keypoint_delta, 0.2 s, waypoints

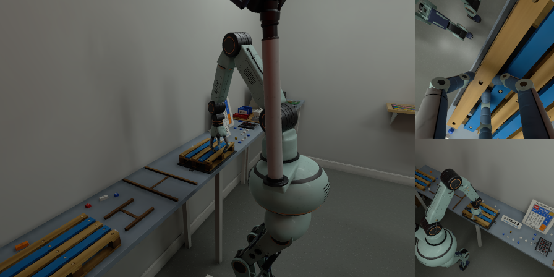R 57 567 1250, 6 100 -6, -85 9 52, 32, tips 0 -29 147, 17 13 144, -17 12 144. Base. Camera 1433, -1 37 93, 100 2 0

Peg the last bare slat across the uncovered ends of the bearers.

R500501500514498491486502509t500498500i512504503m487504503 B500500500
